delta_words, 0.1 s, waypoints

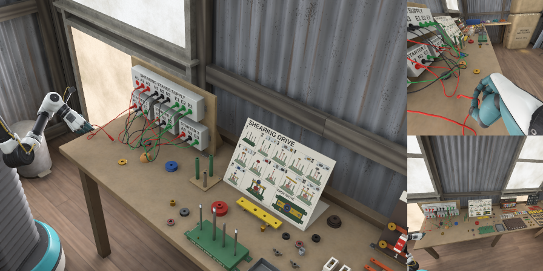R -532 1178 1660, 53 78 33, 53 0 -85, 0, tips 18 38 106, 20 51 108, 7 45 63, -10 43 56, -22 41 51. Base. Camera 1271, 0 59 81, 100 0 0

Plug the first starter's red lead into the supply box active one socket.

R left 38 down 45 near 23 tipnear 2 tipleft 3 open 1t500510495i501490494m500500501r500500500l500500500 B500500500
